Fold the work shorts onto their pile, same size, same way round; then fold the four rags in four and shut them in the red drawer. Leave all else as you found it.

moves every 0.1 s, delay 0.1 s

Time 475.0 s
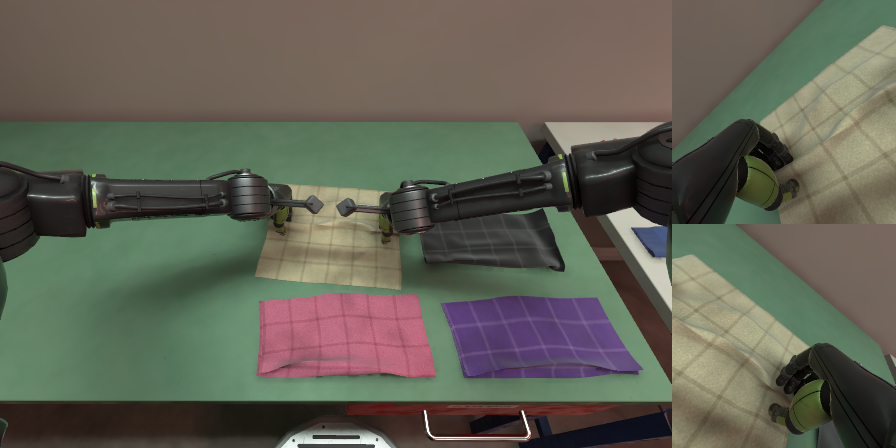C552 R528642357500600500510500600020t515528625i521564625m504561625r487561622l472564609e586553309 L471642362500600500490500401019t515472625i521439626m504438625r488437621l472438609e406564304 E500552

Rt500506500i500496500m500495500r500495500l501494500 Lt500495500i500506500m500505500r500504500l500505500
Rt500506500i500496500m500495500r500495500l500494500 Lt500494500i500507500m500505500r500504500l500505500
Rt500507499i500496500m500495500r500495500l500494500 Lt500494500i500507499m500505500r500504500l500506500
Rt500507499i500495500m500494499r500495500l500494500 Lt500493499i500508498m500505500r500504500l500506500
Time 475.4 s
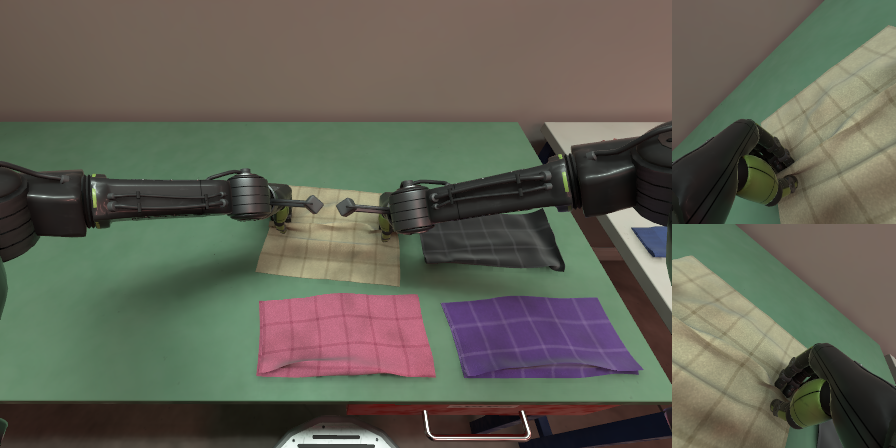C552 R528642358500600500510500600009t515533625i521559625m504555626r487555622l473557610e586553309 L471642362500600500490500401008t515467625i521445626m504444625r488442621l472445609e406564304 E500552

Rt501508499i500495500m500494499r500494500l500494500 Lt501492499i500505498m500505500r500504500
Ri500495500m500494500 Lt501492499i499503499m500505500r500504500
Rt501502500i500494500 Lt501497499m500505500r500505500
Rt501502499i500493499m500498499 Lt501493498i499505499m500501499r500507500
